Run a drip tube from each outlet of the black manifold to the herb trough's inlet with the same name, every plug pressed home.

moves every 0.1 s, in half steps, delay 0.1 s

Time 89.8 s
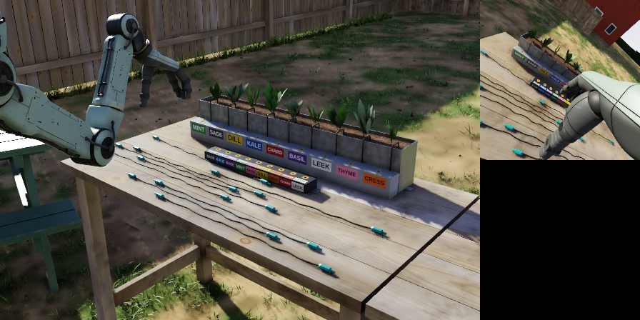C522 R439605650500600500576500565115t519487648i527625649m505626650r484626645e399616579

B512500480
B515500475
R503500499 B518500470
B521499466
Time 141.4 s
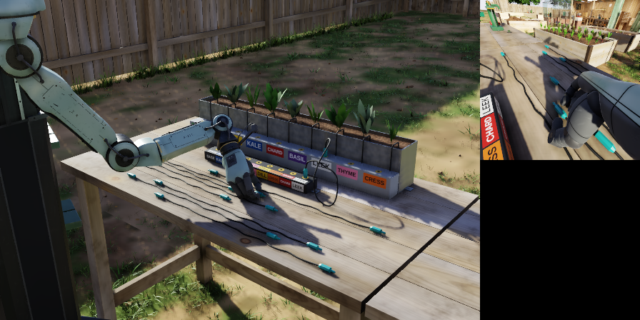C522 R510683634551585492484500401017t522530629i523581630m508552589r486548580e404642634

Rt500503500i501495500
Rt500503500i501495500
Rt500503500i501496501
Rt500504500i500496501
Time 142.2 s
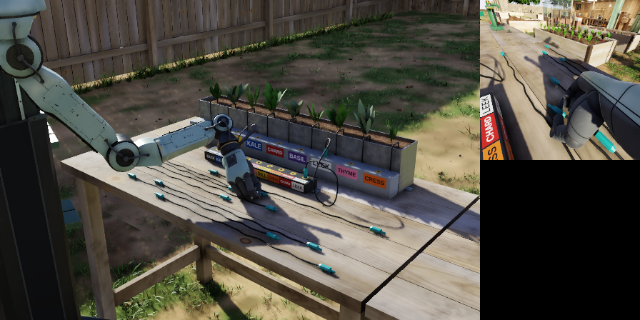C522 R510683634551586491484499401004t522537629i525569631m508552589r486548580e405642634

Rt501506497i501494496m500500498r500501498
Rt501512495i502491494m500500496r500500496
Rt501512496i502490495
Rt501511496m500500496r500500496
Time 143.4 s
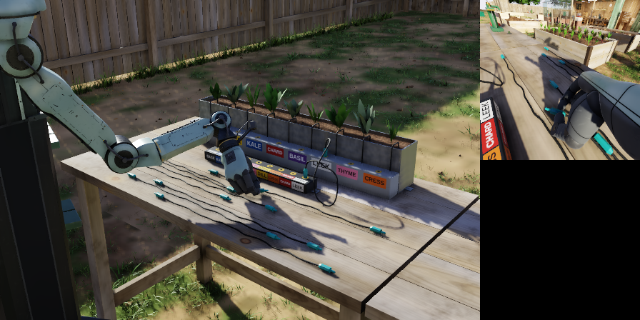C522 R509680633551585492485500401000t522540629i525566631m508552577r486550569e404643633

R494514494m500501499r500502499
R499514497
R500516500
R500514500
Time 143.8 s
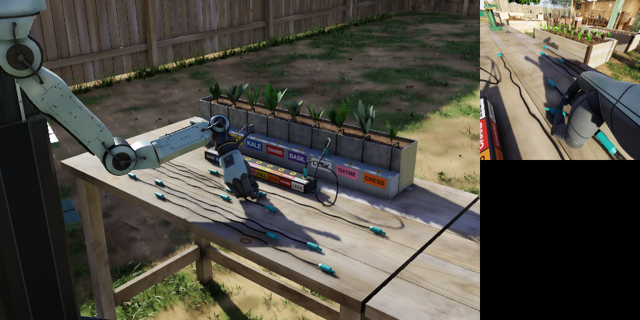C522 R508683632551585492484500401001t522540629i525566631m508554576r486552568e402644632

R498514499t500506498i501493497
R500516500t500507497i501492496
R500516500t500509497i502492496
Rt500510497i502490495
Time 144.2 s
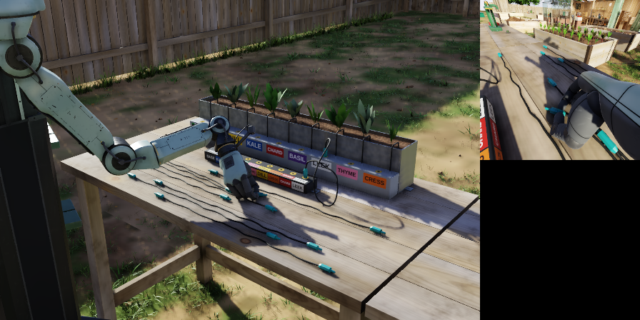C522 R508684632552585492484500401001t523540628i525566631m508554576r486552568e402644632

R498508499t500511496
R500504500i502489494
hold
hold
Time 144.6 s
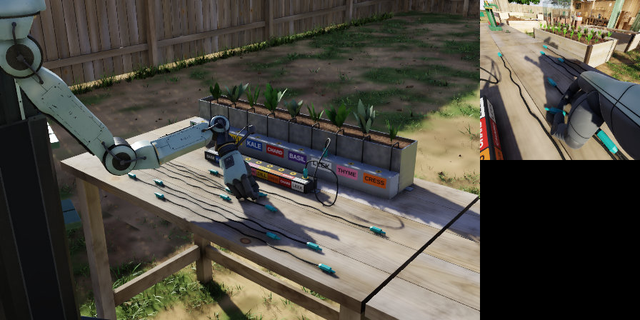C522 R508684632551585492484500401001t523540628i525566631m508554576r486552568e402644632

hold
hold
hold
R498500499t501513494i501487492
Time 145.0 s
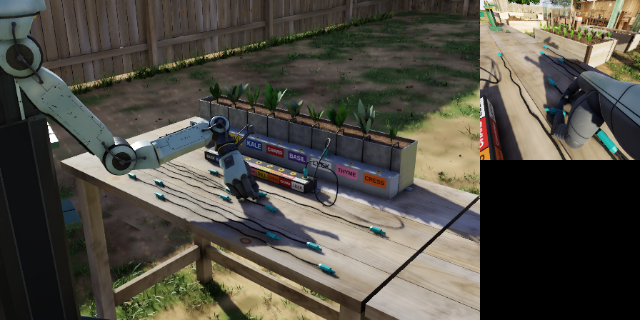C522 R508683632551585492484500401001t522540628i526566631m508554576r486552568e402644632

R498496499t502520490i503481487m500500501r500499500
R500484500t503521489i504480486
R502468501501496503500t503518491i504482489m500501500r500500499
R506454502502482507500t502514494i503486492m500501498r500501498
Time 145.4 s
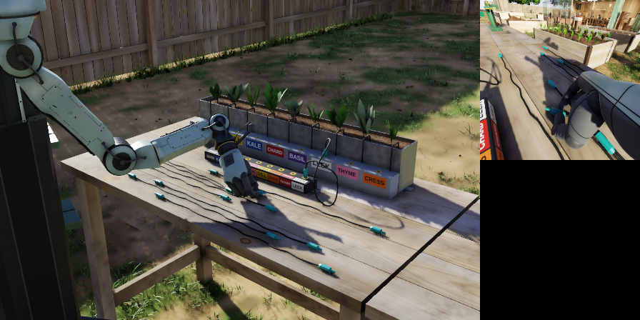C522 R508681632551586492485500401000t522541628i525566631m508554576r486551568e402645632

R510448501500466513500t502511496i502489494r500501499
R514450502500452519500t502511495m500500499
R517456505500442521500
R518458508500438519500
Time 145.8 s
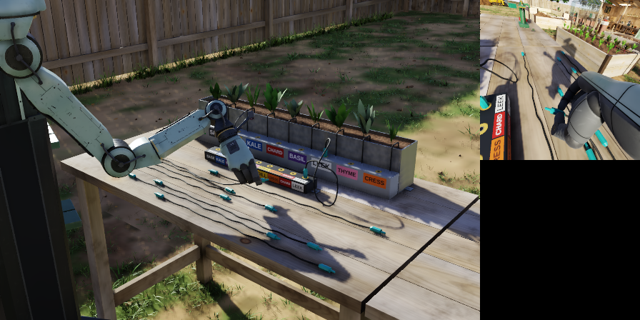C522 R510670633541591506514500401001t522541629i524566632m508555574r486552566e402645630

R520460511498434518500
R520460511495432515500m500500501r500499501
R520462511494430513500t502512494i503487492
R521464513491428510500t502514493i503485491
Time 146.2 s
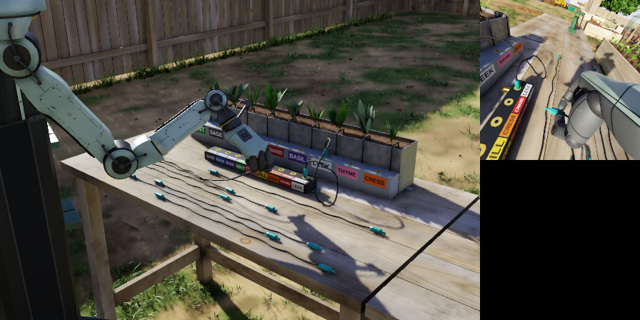C522 R514662636521596520561503421001t522541629i525566632m508555575r486552567e405644625

R521466513490428505500t502517491i502483489
R522466516487426500500t502519490i501482487
R520468517487426496500t503521488i502480485
R519472519484426491500t504522488i503479485
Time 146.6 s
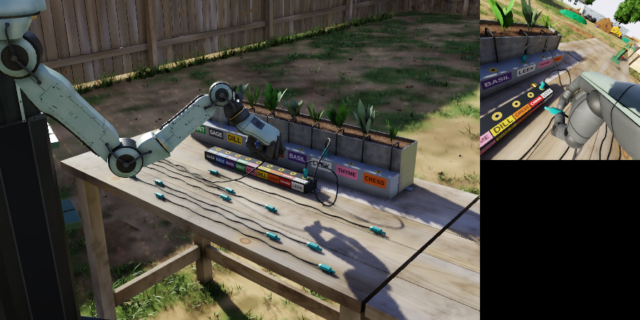C522 R518654640507598518594500466001t522541629i526566632m508555575r486551567e410642621

R519474519481426486500
R519478519480430483500
R517482520480432479500
R515484519479434474500
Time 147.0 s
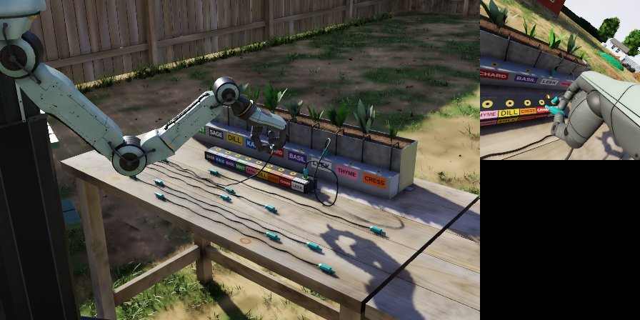C522 R522648644511599507597488521000t523541629i525566632m508555575r486551567e414639618

R515490519479438472500
R515494519478440470500
R513496517477442467500
R512500514477448465500
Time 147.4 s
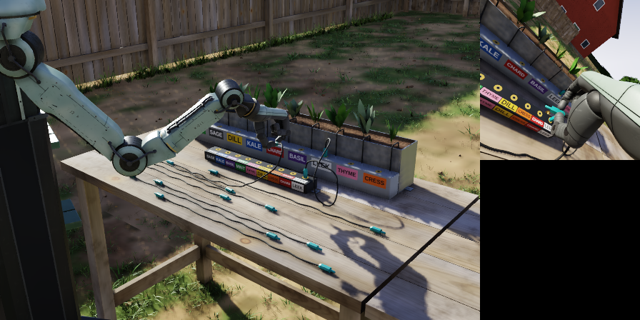C522 R527645648531595499571477566000t523541629i525566632m508555575r486551567e415638616

R512506514478450464500
R510508514478452464500
R510508514479456462500
R511512512481456460500
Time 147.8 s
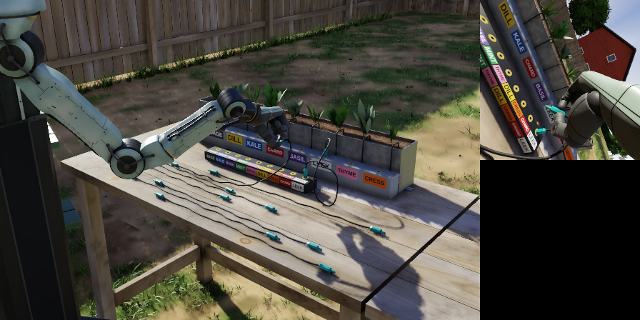C522 R530646650554584500539476589000t523541629i525566632m508555575r486551567e414640614

R513516511481458460500
R514520509483464461500
R514522509483466463500
R518530510484468465500
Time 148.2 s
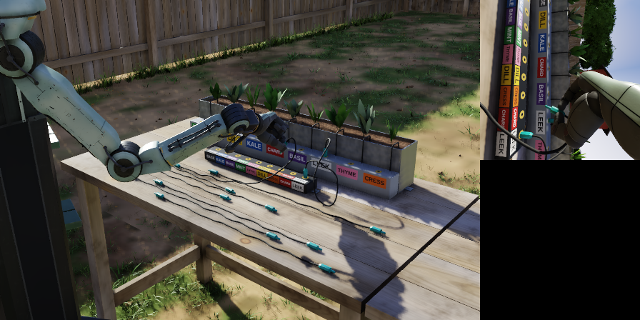C522 R534649654577563510499484599000t523541629i525566632m508555575r486551567e412641612

R527542509488474473500
R527550507493484483500
R522548505t502520489i504481487
R514536502t503522488i505479485
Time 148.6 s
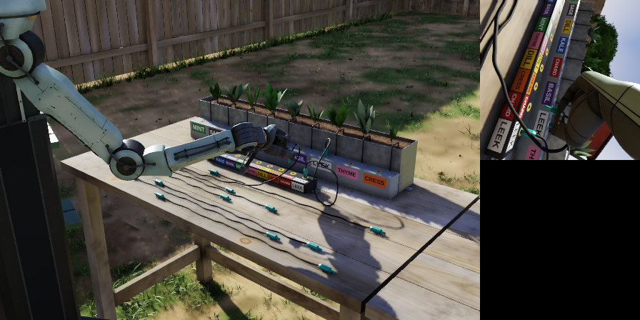C522 R540658656585549519481494598000t523541629i525566632m508555575r486551567e415639611

R504522501
R500512500t502520489i504480486
Rt502516491i504484489m500500499r500501499
Rt501512494i502488492m500500498r500501498
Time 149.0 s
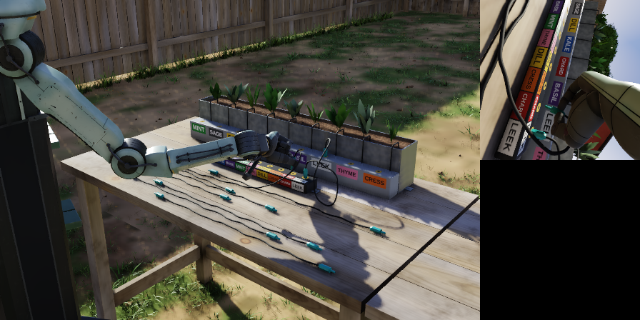C522 R541663656585549519481494598000t522541629i525566632m508555575r486551567e416638611

Rt501510495i502489493m500500499r500501499
R497500501
Rm500500501r500500501
R500500500
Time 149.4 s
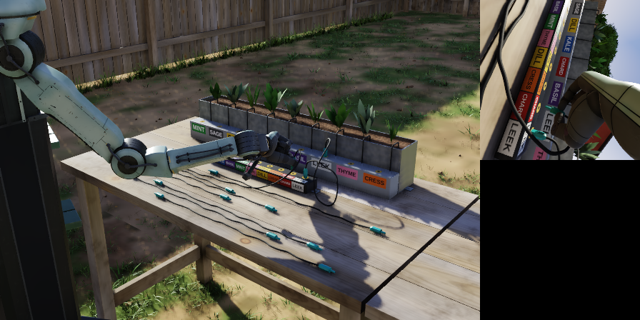C522 R541663656585549519481494598001t522541629i524566632m508555574r486553566e416638611

hold
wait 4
R501504498501498492500
R501510498499498483500
R501512498500500479500
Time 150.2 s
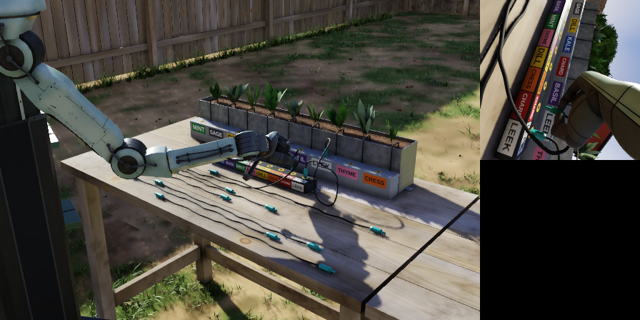C522 R542663656586547520481494598001t522541629i524566632m508555575r486552567e415639611

R500510500500500481500
R500512500499500489500
R500514500
R500512500
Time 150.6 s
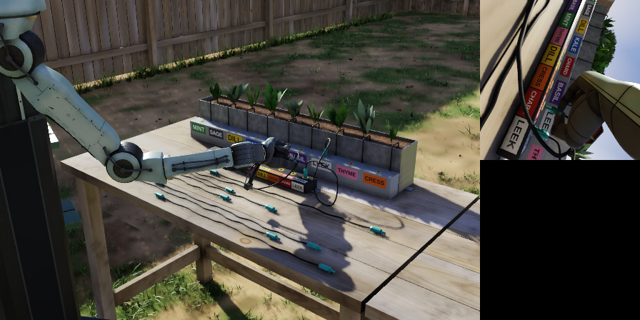C522 R542665656591536520480497598001t522541629i524566632m508555575r486552567e412641611

R500508500
R500506500
Rt502512495i503488493
Rt502514493i503486491m500500501r500499501
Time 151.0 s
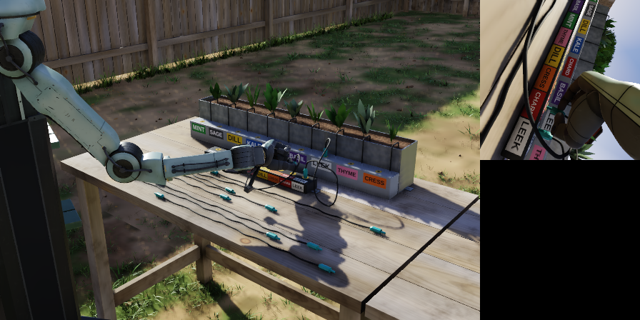C522 R542667656591536520480497598001t522540629i524566632m508555575r486552567e412641611

Rt502516492i503484489
Rt502518491i502482488
R501504498t503519489i503480486
R500506500t504521488i505479485
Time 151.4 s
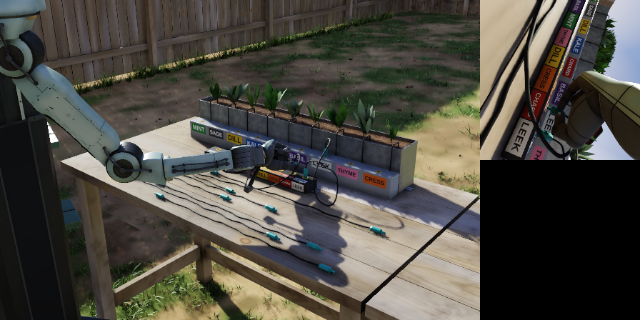C522 R542667656591536520480497598000t521541629i525566632m508555576r486552568e412641611

R499508502501500503500t504522488
R496510499503500511500
R494510498501500517500
R496508499500500513500
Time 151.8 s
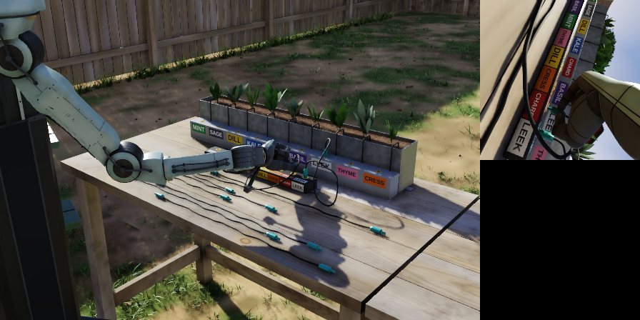C522 R542667656590539520480495598000t521541629i524566632m508555576r486552568e413641611

hold
R496504499
hold
hold
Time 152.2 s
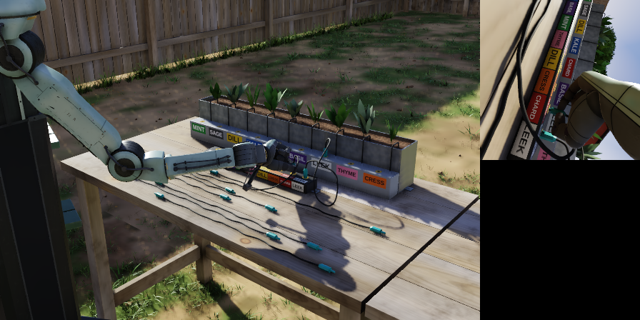C522 R541668656588543520480494598000t521541629i524566632m508555576r486552568e413640611

R498506499t505524486i506476482
R498508499t505525485i506475481
R498512499t505526484i506475480
R498518499
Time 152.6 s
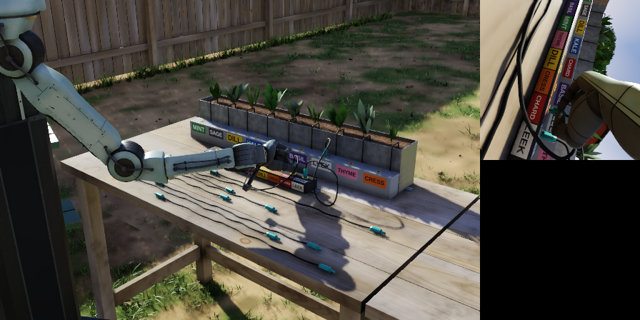C522 R541668656588543520480494598000t521541629i524566632m508555576r486552568e413640611

R498528499
R498538499
R496546499
R498548499
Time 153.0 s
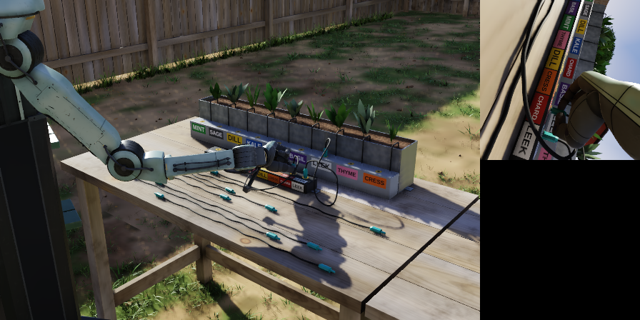C522 R541670656588543520481494598000t520542629i524567632m508555576r486552568e414640611

hold
R497542501
R497542501
hold
R497538501t506519490i505479486
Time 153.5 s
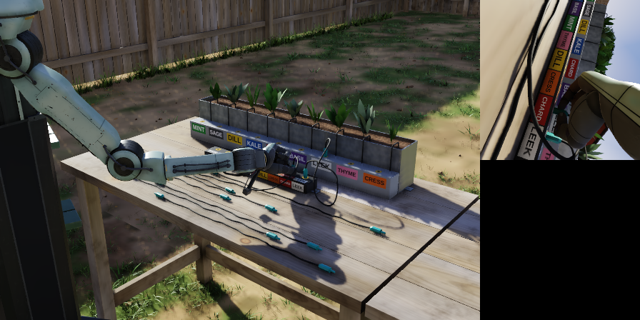C522 R541671656589542520481494598000t518543627i524567632m508555576r486552568e414640611

R497518501t502507497i501492496
R497500501t500499500i500499500
R497496501i500501500
R498496499t501499500
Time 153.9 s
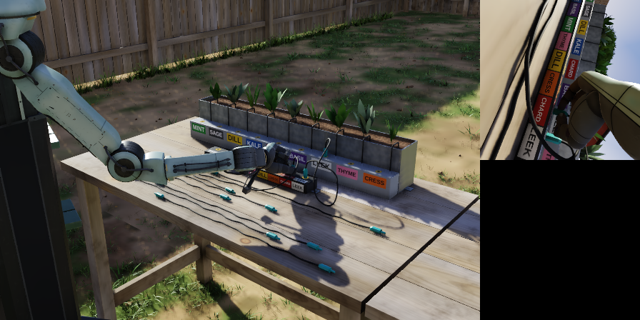C522 R541671656588544520481494598001t518541628i524568632m508555576r486552568e413640611

R496496499t500499500i500502500
R492496499t500497500i500503500
R482494496t501494500i499508499m500499504r500499503
R471490493t503491501i499510498m500498508r500498507
